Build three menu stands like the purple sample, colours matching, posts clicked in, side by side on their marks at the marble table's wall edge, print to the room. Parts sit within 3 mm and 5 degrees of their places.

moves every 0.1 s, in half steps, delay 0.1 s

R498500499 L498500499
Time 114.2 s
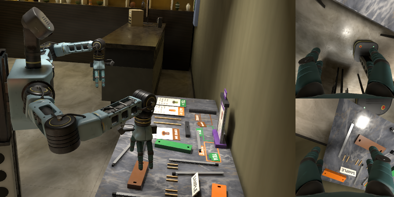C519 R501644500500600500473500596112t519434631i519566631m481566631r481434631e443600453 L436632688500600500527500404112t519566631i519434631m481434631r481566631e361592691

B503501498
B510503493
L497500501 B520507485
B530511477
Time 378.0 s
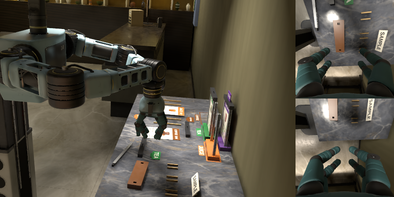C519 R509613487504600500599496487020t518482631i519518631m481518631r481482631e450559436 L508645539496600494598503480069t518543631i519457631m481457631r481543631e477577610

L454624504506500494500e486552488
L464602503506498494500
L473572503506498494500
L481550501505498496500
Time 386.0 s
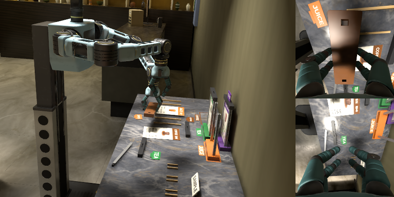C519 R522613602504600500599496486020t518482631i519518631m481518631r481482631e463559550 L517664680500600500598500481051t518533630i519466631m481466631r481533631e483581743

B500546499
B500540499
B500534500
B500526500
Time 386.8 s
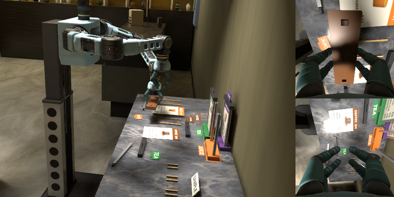C519 R525613624504600500599496486020t518482631i519518631m481518631r481482631e465559573 L519664703500600500598500481051t518533630i519466631m481466631r481533631e486581766

B513499500
B522499499
B530500499
B538501500
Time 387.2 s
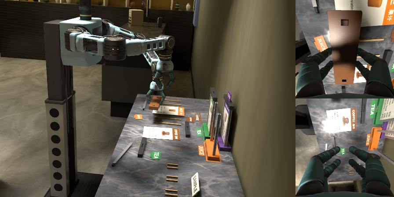C519 R532613622504600500599496486020t518482631i519518631m481518631r481482631e473559572 L527663701500600500598500481051t518533630i519466631m481466631r481533631e494581764

B544501500
B548500500
B551500499
B554500499
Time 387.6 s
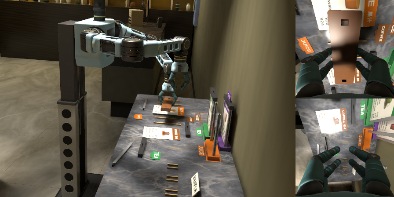C519 R552613620504600500599496485020t518482631i519518631m481518631r481482631e492559569 L547664699500600500598500481051t518533630i519466631m481466631r481533631e514581762

B554500499
B553500500
B550500500
B546500499
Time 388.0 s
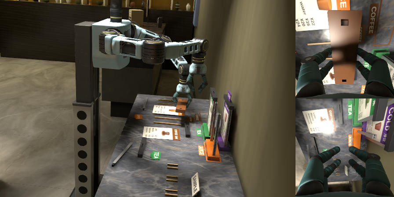C519 R574613617504600500599496485020t518482631i519518631m481518631r481482631e513559567 L569664696499600500598500481051t518533630i519466631m481466631r481533631e535581760

B540500499
B533500500
B525500500
B517500500
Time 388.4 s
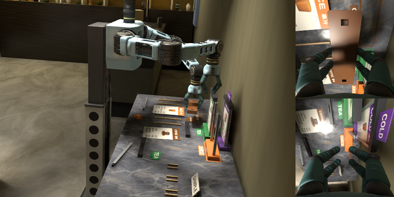C519 R588613615503600500599497485020t518482631i519518631m481518631r481482631e527558564 L583664694499600500598501481051t518533630i519466631m481466631r481533631e550581758

hold
hold
hold
hold
